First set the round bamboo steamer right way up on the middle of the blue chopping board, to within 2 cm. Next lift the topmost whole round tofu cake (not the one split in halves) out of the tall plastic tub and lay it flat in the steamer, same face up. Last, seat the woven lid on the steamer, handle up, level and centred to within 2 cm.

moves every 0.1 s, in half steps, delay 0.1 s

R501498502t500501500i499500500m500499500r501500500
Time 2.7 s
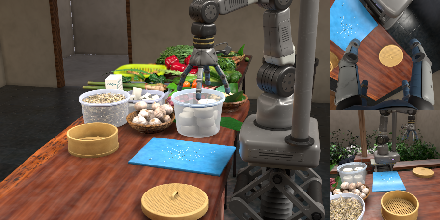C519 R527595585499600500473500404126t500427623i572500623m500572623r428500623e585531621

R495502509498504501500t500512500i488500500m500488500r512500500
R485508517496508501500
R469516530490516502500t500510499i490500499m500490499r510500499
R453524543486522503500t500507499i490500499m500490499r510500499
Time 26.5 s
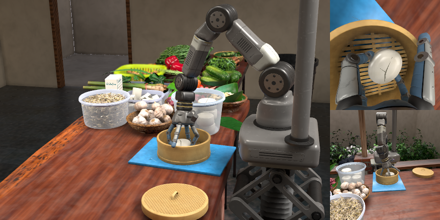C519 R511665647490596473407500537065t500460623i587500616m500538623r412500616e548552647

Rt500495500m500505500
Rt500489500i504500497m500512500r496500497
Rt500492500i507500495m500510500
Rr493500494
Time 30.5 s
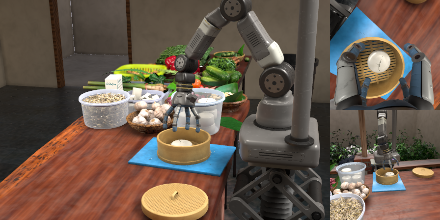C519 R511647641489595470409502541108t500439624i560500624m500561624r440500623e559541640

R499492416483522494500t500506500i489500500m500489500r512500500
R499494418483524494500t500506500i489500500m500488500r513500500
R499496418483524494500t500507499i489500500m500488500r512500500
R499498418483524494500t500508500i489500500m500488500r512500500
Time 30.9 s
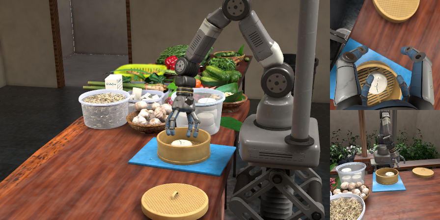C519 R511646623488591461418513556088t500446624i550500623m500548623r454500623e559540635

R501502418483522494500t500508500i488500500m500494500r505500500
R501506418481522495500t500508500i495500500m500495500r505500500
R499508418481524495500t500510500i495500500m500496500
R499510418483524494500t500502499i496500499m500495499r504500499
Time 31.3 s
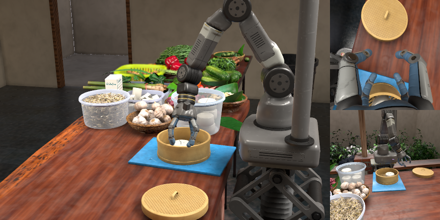C519 R510646604484586452430525567069t500456623i538500623m500538623r463500623e557541629

R500512420483522494500t500507499i485500497m500486497r513500497
R500516420483524494500t500502500i497500500m500497500r502500500
R500518420483524494500t500510499i490500498m500490498r510500498
R501516428485520495500t500502500i505500501m500506501r494500501
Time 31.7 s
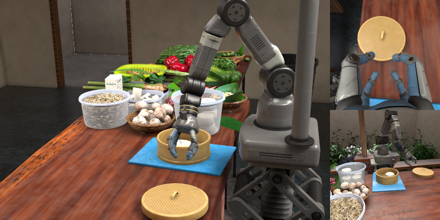C519 R509650585479580444444537574052t500463623i529500622m500529622r471500622e553543621

R500514442486518497500r494500501
R501510459488514498500
R501504476493508499500
R502500488
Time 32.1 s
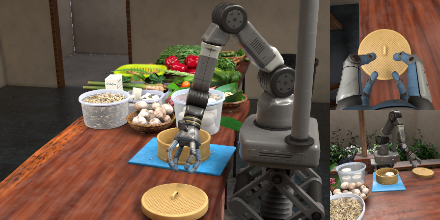C519 R509653572474575440456546577054t500466623i533500623m500533623r467500623e549547614

Ri501500500
hold
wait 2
R497502493t500505500i494500500m500495500r505500500
R493508483t500503500i498500500m500498500r502500500
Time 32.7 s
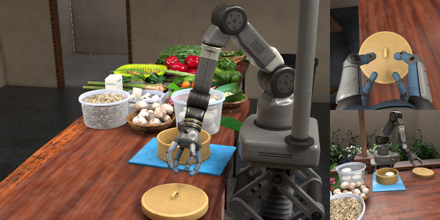C519 R509653570473574439457547577055t500466623i534500623m500534623r466500623e549548613

R492510480t500506499i490500498m500490498r510500498
R492512480t500504500i495500500m500496500r504500500
R489510478t500503501m500496501r504500501
R490510480t500503501i497500501m500497501r502500501
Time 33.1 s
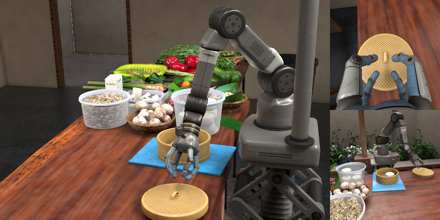C519 R507656566473574439457547577043t500471622i527500622m500528622r473500622e547551609

R492510480t500504500m500496500r504500500
R492512480t500505499i492500498m500492498r508500498
R492514480t500511495i483500493m500484493r517500493
R492516480t500503499i495500499m500495499r504500499
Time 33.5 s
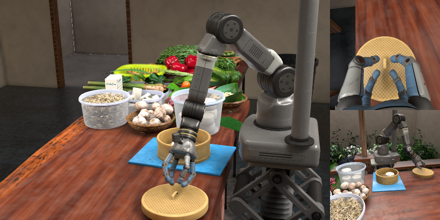C519 R504659561473574439457547577035t500476623i523500623m500524623r476500623e545554606

R493518483t500497501i505500502m500505502r495500502
R495518487500498500500t500495503
R497514493
R500510496i503500501
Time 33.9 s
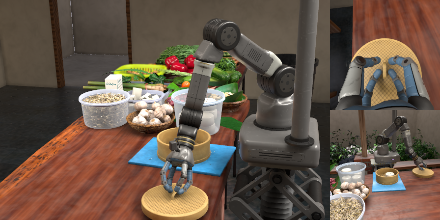C519 R502663557474575439456547576031t500477622i521500622m500521622r479500622e542558603

R501504497
Rm500502501
Rr498500501
Rm500503502
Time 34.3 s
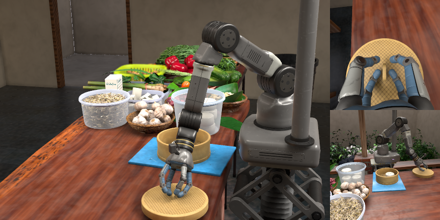C519 R502665556474575439456547576032t500476623i523500623m500522622r478500622e541559602

Rt500505500i495500500m500498501r502500501
R503506503
R504508505t500505500i495500500m500497501r503500501
R505508507t500505500i495500500m500497501r503500501
R505508507t500505500i495500500m500498501r502500501
Rt500505500i495500500m500498501r502500501
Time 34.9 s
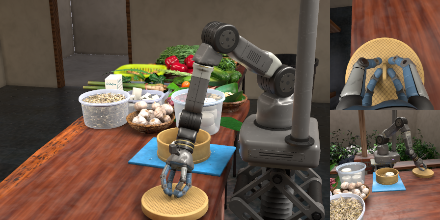C519 R502665556474574439456547576020t500483623i518500623m500516622r484500622e541560602

R502506506t500505500i494500500m500498502r497500502
Rt500505500i494500500m500503502
Rt500505500i494500500m500504501
Rt500505500i494500500
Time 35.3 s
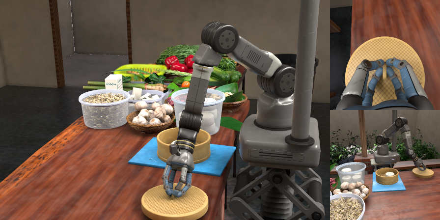C519 R502666557474574438456547576010t500489623i512500624m500512622r487500622e541560603

Rt500505500i494500499
Rt500502499i496500499m500502501r498500501
Rt500509494i486500491m500489495r510500495
R501504504t500517488i475500481m500478487r521500487
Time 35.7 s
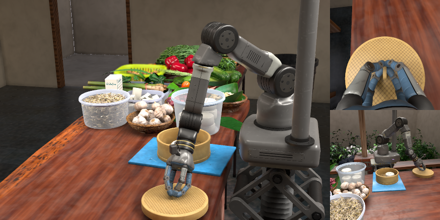C519 R502666557474574438456547576007t500492624i508500624m500512622r487500622e541560603

R501498504t500522483i469500473m500472479r528500480
R504490505i471500475m500474480
R504470505m500476482
R503450507t500517488i475500479m500480486r525500482
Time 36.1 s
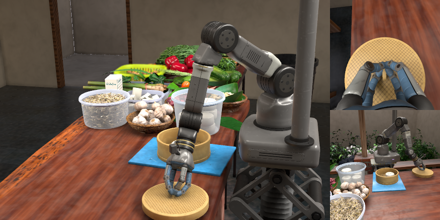C519 R502665557474575439456547576000t500495621i505500622m500508620r488500621e541560603

R503442525498502501500t500513492i479500485m500485491r519500488
R506442547498504501500t500514491i478500484m499484490r521500487
R510446572499506503500t500516489i475500481m499481487r524500484
R513450590499508503500t500518486i473500477m499477483r527500480
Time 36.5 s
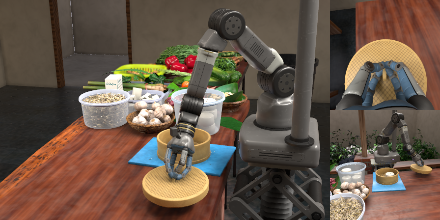C519 R503653564472574439457548577001t500495622i505500622m500509621r488500621e547551608

R514454598496508501500t500519486i472500476m499476482r528499479
R513456601496508501500m499476482r528499479
R513462601496508501500m499477482r528499479
R511466603496508501500m499477483r527499480
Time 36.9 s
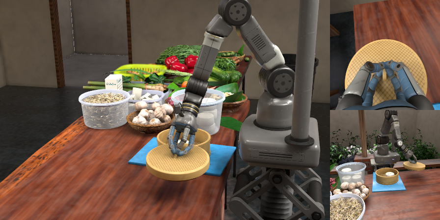C519 R506643586467572439461549578000t500495621i505500622m500509621r488500621e555542622

R512470605498508501500m499477483r527499480
R513476607498508501500m499477483r527499479
R514482609496508501500m498477483r527499479
R512488610496508501500m498477483r527499479
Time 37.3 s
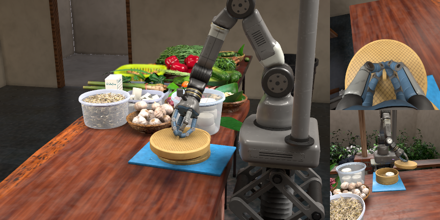C519 R508638609462570440466550580000t500495621i505500622m500509620r488500621e562539633

R512494610497508503500m498477483r528499479
R512500610499508503500m498477483r528498479
R511504608498508501500m498477483r528498479
R511506603496506501500m498477483r528498479
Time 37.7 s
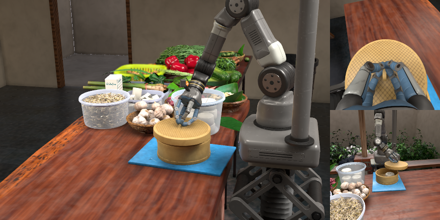C519 R511637633458568441470551580000t500495621i505500622m500509620r488500621e564540644

R510506584498506501500m498477483r528498479
R508504562500506500500m498477483r528498479
R505502539m498477483r528498479
R503500523m497477484r528498479
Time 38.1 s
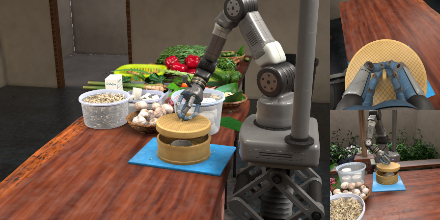C519 R513639649455567441473552581000t500495621i505500622m500509620r488500621e565543654

Rm497478484r528498479
Rm497478484r528498479
Rm497477483r528498478
Rm497477483r528497478
R503500501m497478483r528497478
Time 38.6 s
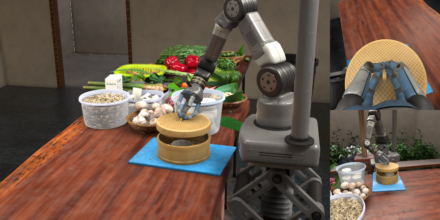C519 R513639651455568442473552581000t500495621i505500622m500509621r488500621e565544656

R500508500498500501500m497478483r528497478
R500518500497500499500m497478484r528497478
R502522499m497478484r528497478
R502520499497500499500m496478484r528497478
